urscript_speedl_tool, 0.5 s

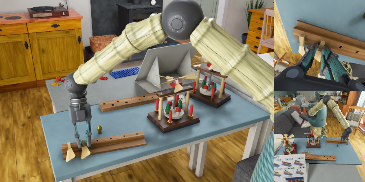R -201 646 840, 11 93 -34, 96 0 29, 23. Base. Camera 705, 1 45 89, 100 -1 0

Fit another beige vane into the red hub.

speedl(in_tool([0.001, 0.000, 0.001, 0.01, 0.01, 0.00]), a=5)
rq_move(255)
set_base([0.000, 0.000, 0.000])
